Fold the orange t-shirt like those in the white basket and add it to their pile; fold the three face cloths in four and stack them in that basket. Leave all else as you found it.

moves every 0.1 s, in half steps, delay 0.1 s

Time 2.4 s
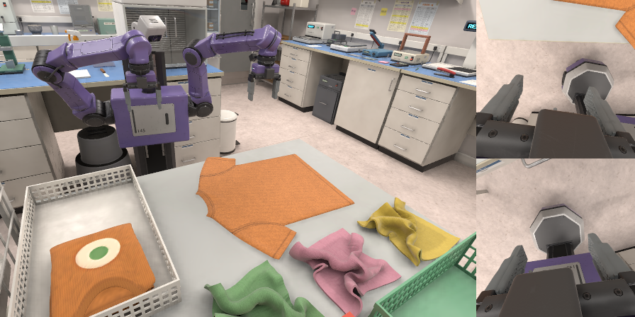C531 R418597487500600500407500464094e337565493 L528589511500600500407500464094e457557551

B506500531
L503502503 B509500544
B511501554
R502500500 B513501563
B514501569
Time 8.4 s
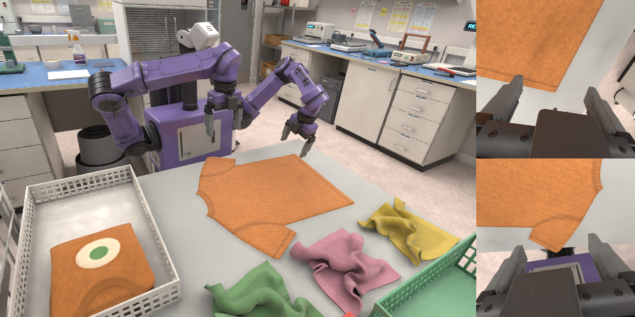C531 R492597447500600500420500440094e413565431 L558624478489598517445480581094e557571552

L502460499470530486500e536544544
L504464499474522487500e526536536
L504472499482516489500e516526525
L504484501489510493500
hold
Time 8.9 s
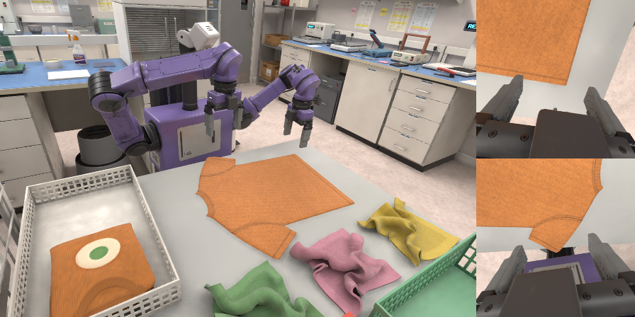C531 R493597447500600500420500440094e413565431 L558617478500600501458499591094e563578560

hold
hold
R499504504500492500500
R498508508500484500493 L500500500500498500493e507506498
R499516512500472500500 Le509510496
R498520516500466500496 L500500500500500500495
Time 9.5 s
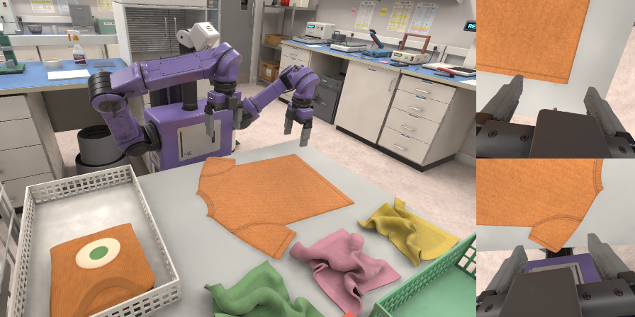C531 R492598448500600500422500438087e413565431 L559616478500600500459500591088e563579560

R499524518500460500500
R499522520500458500495 L500498500500500500495
R497522520500458500500e510520476
R497522520500458500496 L500498500500500500496
R497524518500458500500
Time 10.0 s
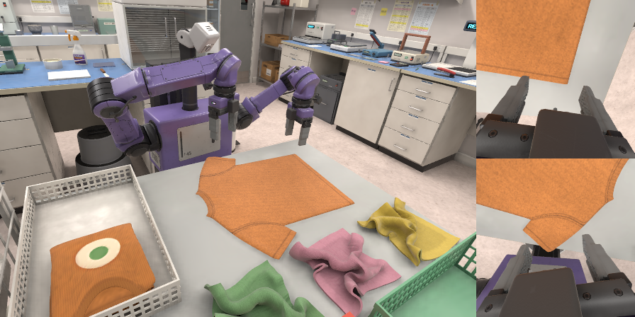C531 R492602451500600500442500419078e414568427 L559616478500600500459500591078e564580560

R497524518500456500496 L500500500500500500495
R499524520500456500500
R499524520500458500495 L500500500500500500496
R499524520500458500500e516524479
R497524520500458500496e518526478 L498500500500500500495
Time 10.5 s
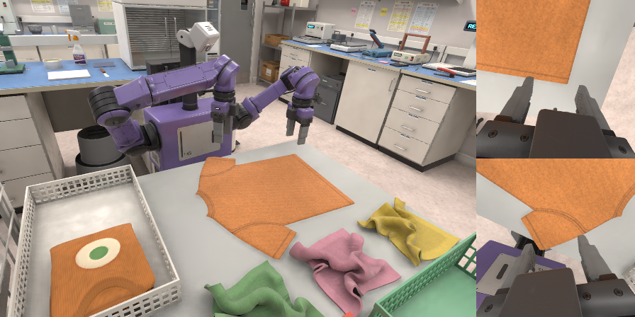C531 R492608456500600500472500404065e417573422 L559616478500600500459500591065e564579560

R497522520502458500500e518528480
R497522520500458500496e517526482 L498500500500500500496
R499524520500458500500 L500500500
R499524518500458500495 L500500500500500500495
R499524518500458500500
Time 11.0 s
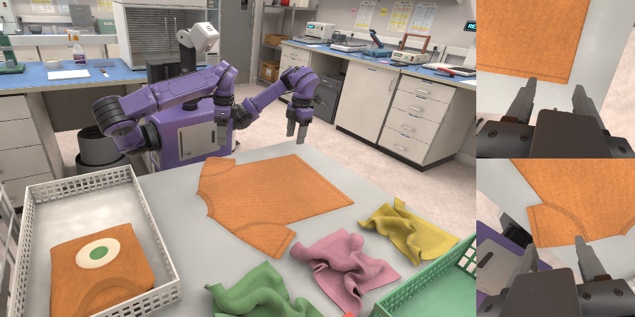C531 R491612459500600500499500400057e420577419 L558616478500600500459500591056e564580560

R497522518500458500496 L500500500500500500495
R497524520500456500500
R497524520500458500500e522528485
R497520518500464500500e522526487
R499514512500474500500
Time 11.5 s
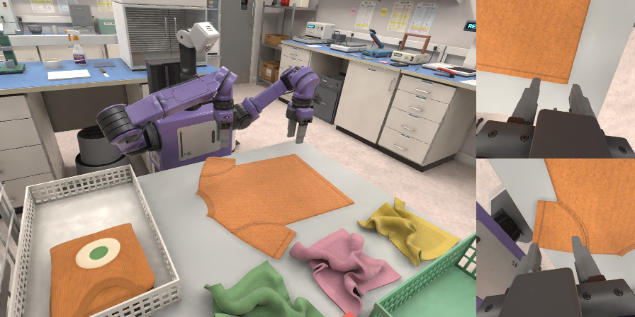C531 R491617463500600500530500405048e424582416 L559616478500600500459500591046e564580559

R500508506502484500500
R499504504500492500497
R500502502500498500497
hold
hold
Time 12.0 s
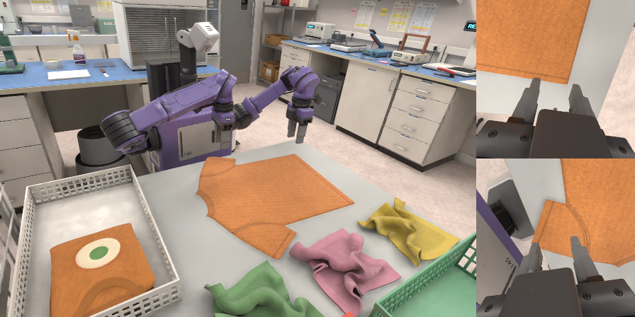C531 R491619465500600500542500409045e426585415 L559616478500600500459500591046e564580560

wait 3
L500500500
Re501498496 Le507500498
hold
Re504492493 Le508492500
R500502500e504490491 L500502500e508486502
Re505488489 Le510482502
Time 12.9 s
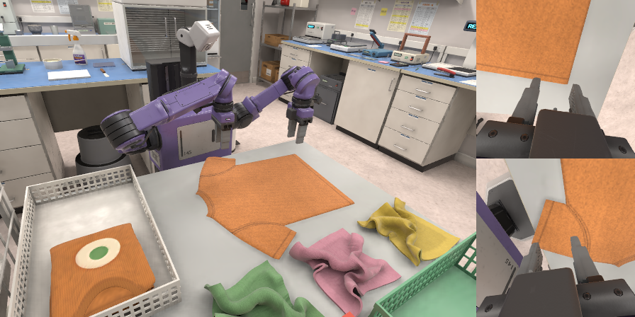C531 R491619465500600500541500409045e427584414 L559616478500600500459500591046e565579560

Re505488489 Le512482501
Re505486489 Le512480501
Re505484487 Le512476503
Re505482487 Le512474501
Re505482487 Le514472502
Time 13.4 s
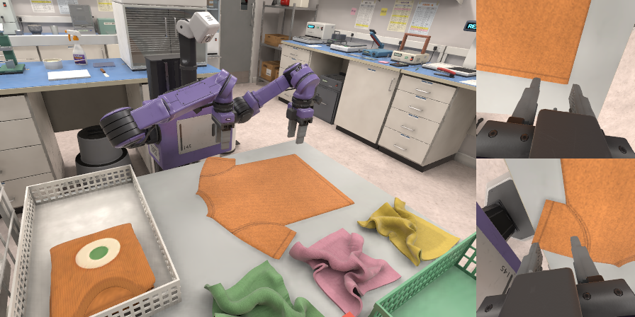C531 R491619465500600500541500409045e428581412 L559617478500600500459500591046e567575560

Re505480487 Le514470502
Re505480487 Le514468502
Re505480487 Le512468501
Re505480487 Le512468501
Re505480489 Le512466501
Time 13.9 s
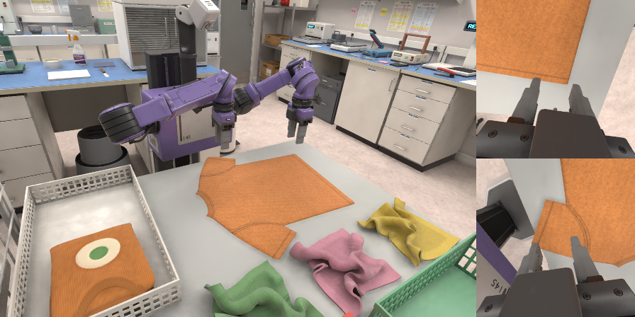C531 R491619465500600500541500409045e429576409 L559617478500600500459500591046e570568560

Re505480489 Le511466499
Re504482491 Le511466499
Re504482491 Le511468499
Re504482491 Le511466499
Re504482491 Le509464496
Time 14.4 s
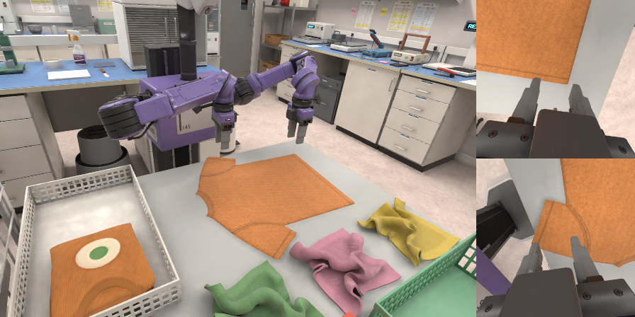C531 R491619465500600500541500409045e430573407 L559617478500600500459500591046e572562560

Re504482493 Le509464496
Re504482493 Le509464496
Re503482495 Le509464496
Re503484495 L500498500e507462496
Re501486496 Le507466496
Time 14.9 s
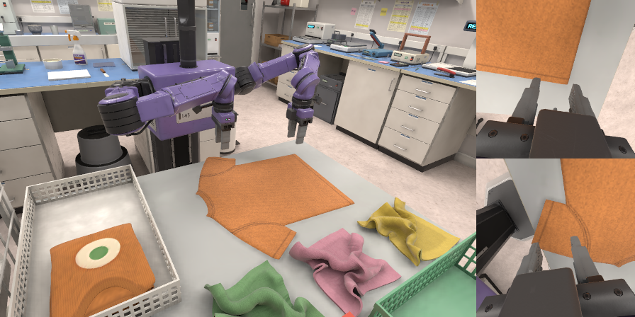C531 R491619465500600500541500409045e431569406 L559617478500600500459500591046e574555560

Re501488496 Le505470495
R500498500e500488498 Le505476495
Re500490498 Le503480497
Re500492498 L500498500e503482497
Le503486497
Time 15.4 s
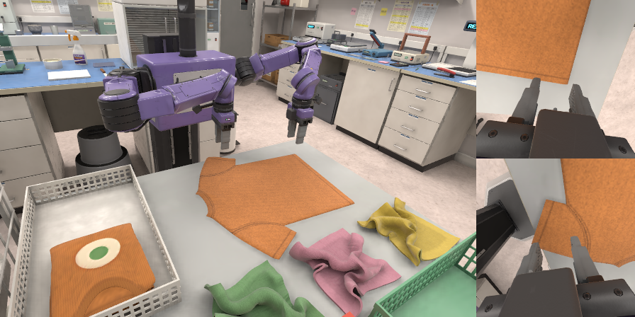C531 R491619465500600500541500409045e432567405 L559617478500600500459500591046e575548559

hold
R500498500
hold
hold
R500510500 L500512502
R498526501 L500528502
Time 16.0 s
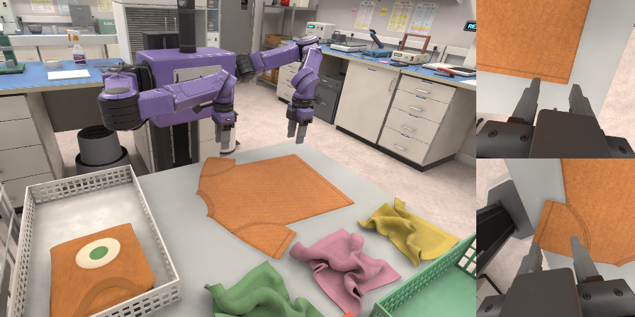C531 R491619465500600500541500409045e432566405 L559617478500600500459500591046e576547558

R498546501 L501550504
R498558501 L503566505
R500566502e500550502 L503576505
R499566504e501554504 L503578505
R499556504 L503566505
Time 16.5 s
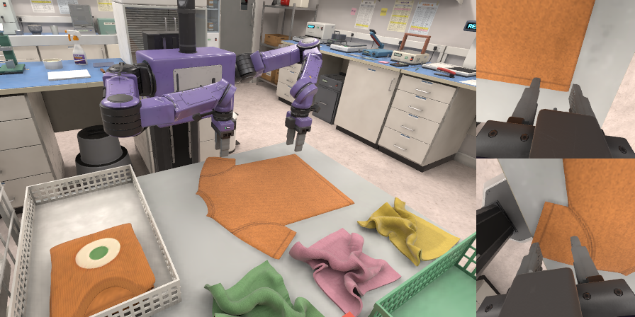C531 R491628465500600500541500409045e432571405 L559627478500600500459500591046e577550557

R498544501 L501550504500500502500
R500526502 L501528502
R500512500500500500500
L500504500
hold
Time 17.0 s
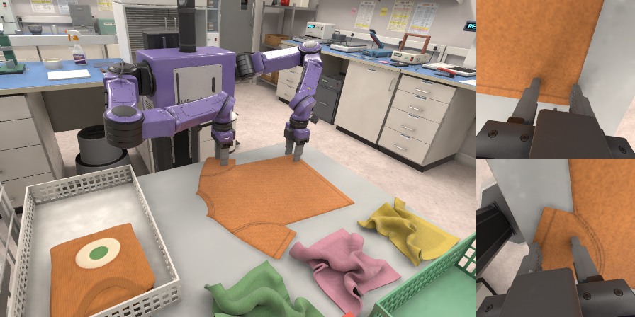C531 R490637466500600500541500409045e432578406 L559637479499600500459500591046e578552556

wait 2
R498500500
R498502500 L500502500
R500504500 L500504500
R500506500 L500506500
R500506500 L500506500
R500506502 L500506500
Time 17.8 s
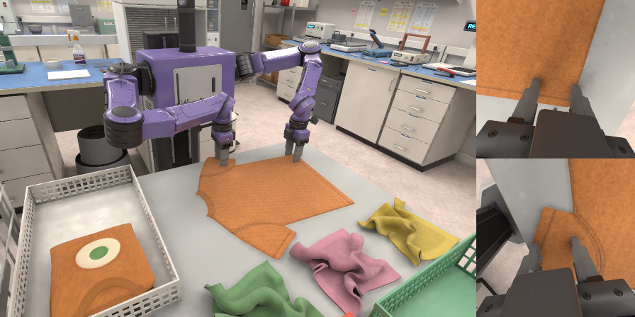C531 R490637466500600500541500409045e432578406 L559637479499600500459500591046e578552555

R500506502 L500506500
R500506500 L500508500500500500497
R500506500 L500508500
L500508502
hold
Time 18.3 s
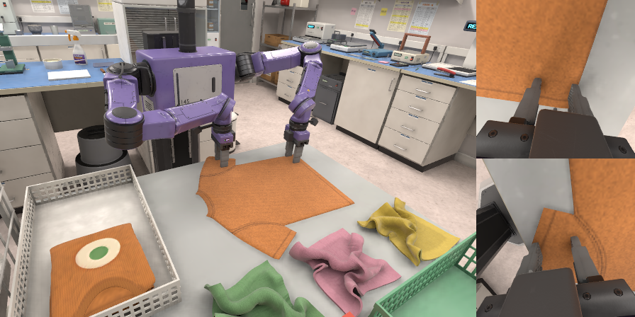C531 R490638466500600500541500409045e432579406 L559638479500600500459500591043e578553555

hold
L500506502
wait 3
R500506498500500500493 L500504500502500500494
R501504496 L500506498
R501504494500500500490 L501506494502500500490
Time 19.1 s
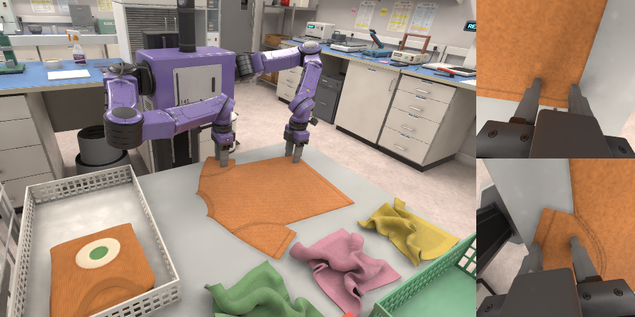C531 R490638466500600500541500409039e432579406 L560638479500600500459500591037e578553555

R504504493 L501504494
R504504491500500500493 L504506493502500500492
R505504489 L504506491
R505504489500500500495 L504504491500500500496
R505506487 L504506491
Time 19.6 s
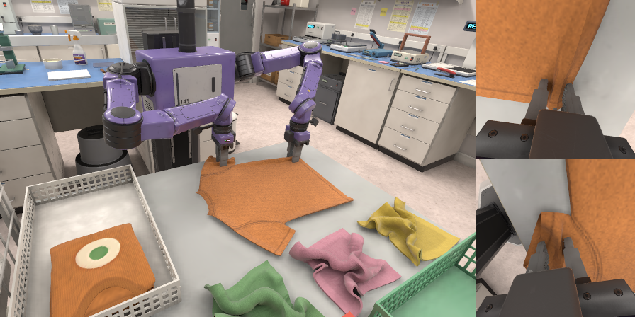C531 R491638465500600500541500409022e431579406 L560638478500600500459500591021e578552553

R505506487500500500494 L504506491500500500494
R505504487 L504506491
R505504489500500500494 L504506491502500500495
R505506487 L505506489
R505506487500500502497 L505506489500500500497
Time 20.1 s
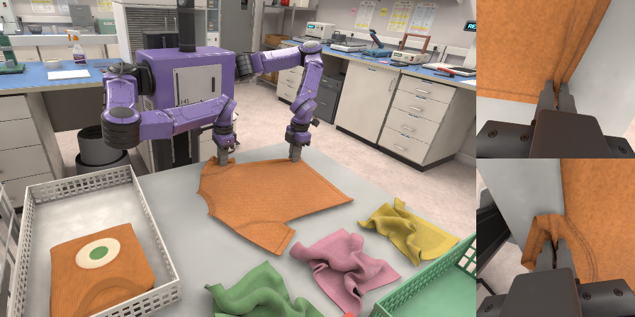C531 R492638463500600501542501409010e430579405 L560638476500600501458499591010e578552551

R505506487 L507506489
R505506489498500500495 L506506491
R505504489498500500500 L506504491
hold
R502506492 L504506493
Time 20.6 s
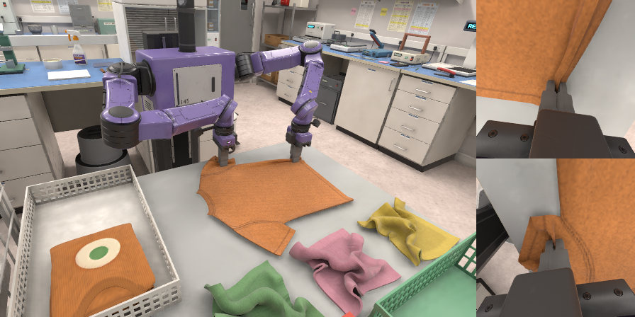C531 R492638462500600500542500409003e430578405 L561638475500600500459500591005e578551550

R501506494
hold
hold
L503504495
hold
L503506495
hold
hold
hold
hold
L503504497
hold
hold
L503506497
R501504494
hold
R501506494
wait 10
R501504496
hold
R501506496
L503504497
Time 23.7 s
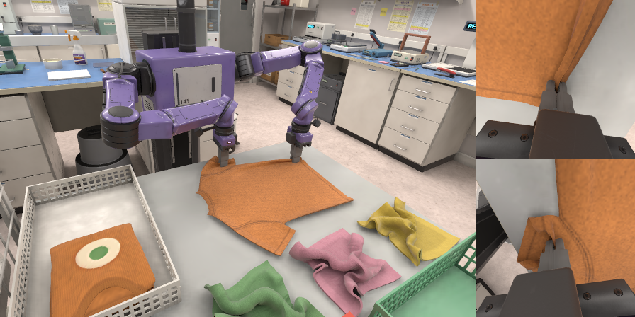C531 R492638462500600500541500409003e430578405 L561638475500600500459500591005e578551550

hold
L503506497
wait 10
L503504497
hold
R501504496 L503506497
hold
R501506496
hold
hold
hold
hold
R502490492505500503500 L503500495503500503500
R505474489509500504500 L503494495509500504500
R509454482516500508500 L504488491517500506500
R510442478520500509500e487480495 L504480491521500507500
R512436468524500510500 L505476489522500510495
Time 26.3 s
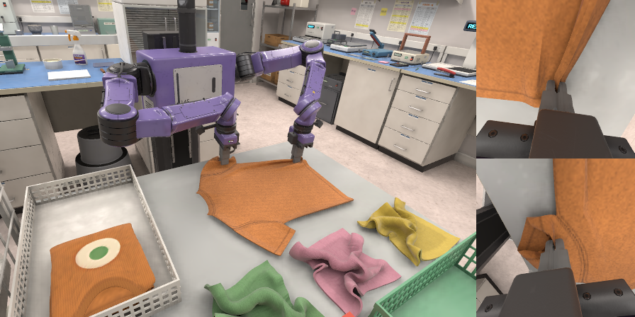C531 R493634459497600506541507409003e429576405 L562637474497600506459493591005e578550548

R517440459524500510500 L505476487522500510500
R521446450522500510500 L508478484522500510500
R525454444522500510500 L509480482522500510500
R528462439520500509500e504494501 L509482480522500510500
R529470435522500510500 L509486480522500510500
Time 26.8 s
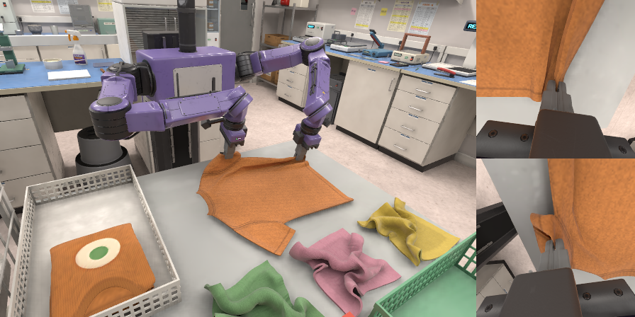C531 R497622450490597522540524412003e427572404 L563633471490597522460476588003e576547537

R530480433520500509500 L510490478522500510500
R530488431520500509500 L510492478520500509500
R530496431520500509500 L510496478520500509500
R530504431520500509500e529510509 L510496478520500509500
R530512431520500509500 L510498478522500510500
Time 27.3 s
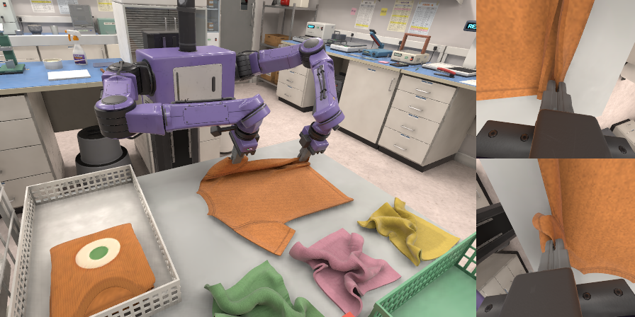C531 R504618436483591536538540417003e430571404 L565631467483592536462460583003e573546525

R530520433522500510500 L510500478522500510500
R526530439522500510500 L509506480522500510500
R522542446522500510500 L509510482522500510500
R520554455524500510500 L506514485524500510500
R515560465524500510500 L505516489524500510500
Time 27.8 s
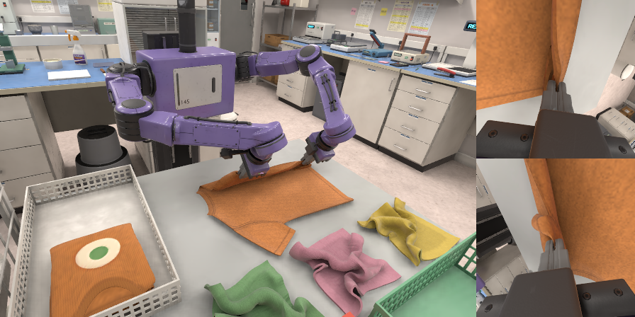C531 R510625422475582552534558426003e441575409 L568632462476582552466443575003e567552509

R510556478520502509500 L504518493523500508500
R505546487515502506500 L503514497517502506500
R501528494 L500510498
R500514498504500501500
L500502500502500500500
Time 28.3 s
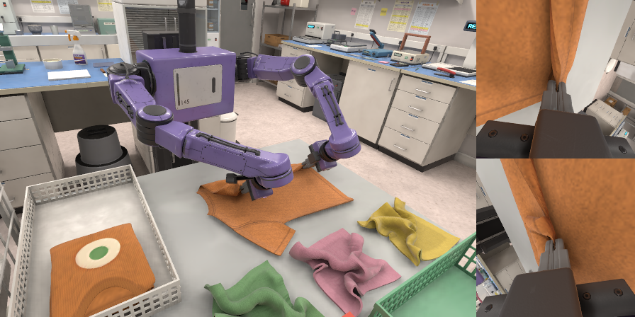C531 R511634419472574561531567432003e449580414 L568634461473575560469434568003e563558501

L500500502
hold
hold
R498496500500500500522 L500496500500500500521
R500494500 L500494500
R500494500
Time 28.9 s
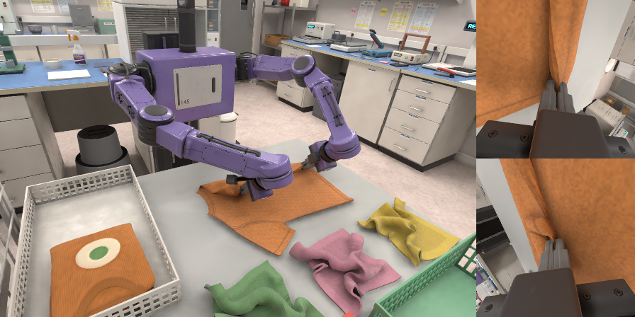C531 R511634419472574561531567432015e449580414 L568634461472574561469433568021e563558501

hold
hold
R500500498
R504496491493500496500e497502497 L504496491493500496500
R509492482483500494505e487498495 L509492480483500494506
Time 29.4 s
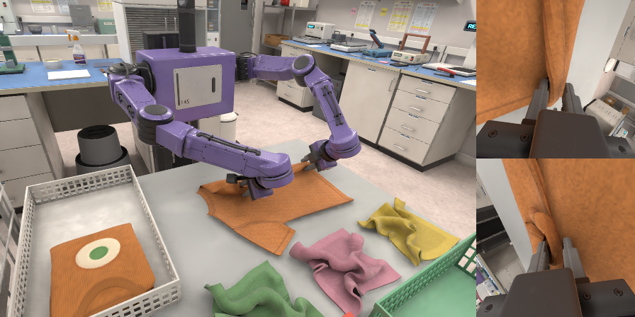C531 R512633419472575560531566432025e449579414 L568634461473575560469434568024e563558501

R515488465472500489500 L516488463472500489500
R521486452467500485504 L521484450467500485503e512482524
R524482446463500482500 L524482446463500484500
R524480448463500482503 L523480450463500484503
R523476452461500484500 L520476454463500484500
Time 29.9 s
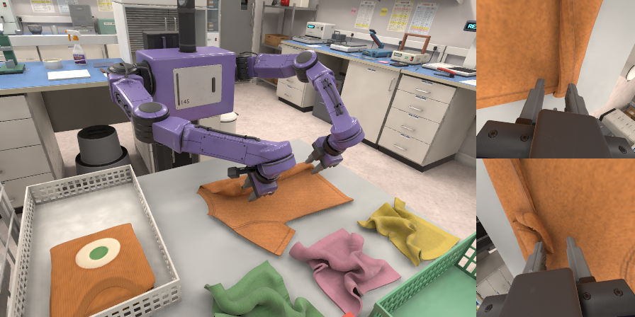C531 R515631411480587544536549421037e447577413 L572631453480587544464451579036e565555504

R520474455461500484503 L517472457461500482503
R519470459461500482500 L517468459461500482500
R519468459463500482503 L516466461461500484503
R518464463463500482500 L515462465463500484500
R517462465463500484500 L514462469463500484500
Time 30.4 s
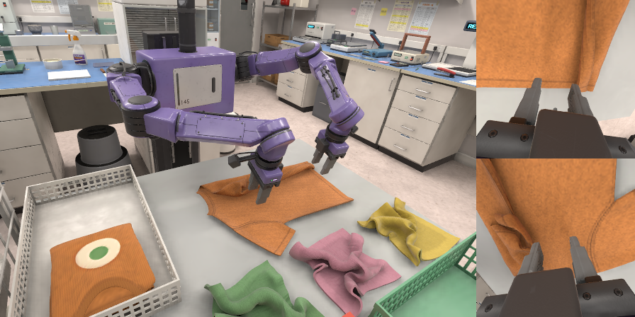C531 R520624401492598516541518410043e442571409 L576624443492598516459482590042e569547514

R513466474469500486500e480488491 L511464474469500486500e512480534
R511472482476500490500 L507472481476500490500e512488534
R507484489 L503482488485500494500
hold
R500498498498500500500
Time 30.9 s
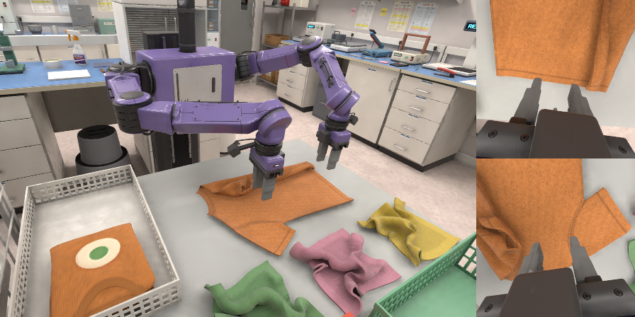C531 R522619397499600501541501409043e439569408 L578619439500600501459499591042e570544520

hold
hold
hold
B504500500
B517500500
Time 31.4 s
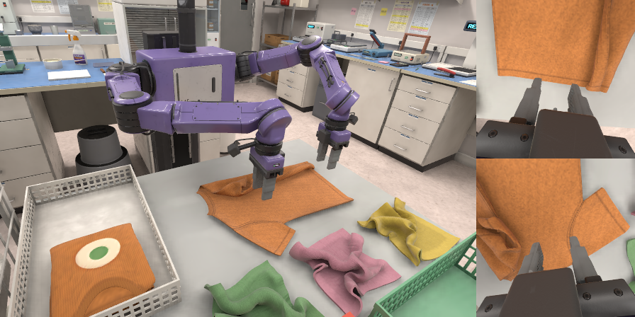C531 R522619397499600500541500409043e439569408 L578619439500600500459500591042e571544521

B533500500
B545500500
B548500500
R503502497500500500500 B542500500
R497496503 B528500500
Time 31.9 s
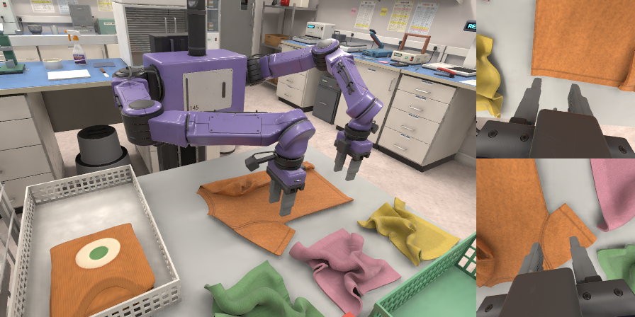C531 R535620379499600501541501409043e452569391 L591620421499600500459499591042e583544503

hold
hold
hold
R500498502 L500498502
hold
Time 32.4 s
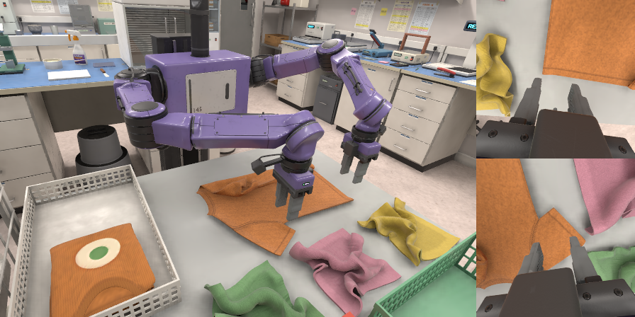C531 R536618379500600500541500409043e453569389 L591618421500600500459500591042e585544501

hold
hold
hold
hold
hold
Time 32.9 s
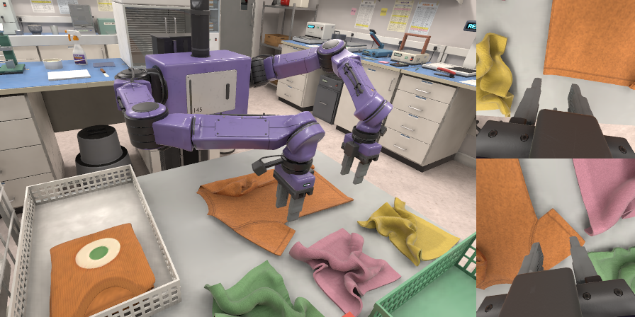C531 R536619378500600500541500409043e453569389 L592619420500600500459500591042e585544501

R494512492 L493512494
R487524484 L485524488500500500495
R481544479 L476544481
R482560475 L474558479
R486570482e484540498 L479570484
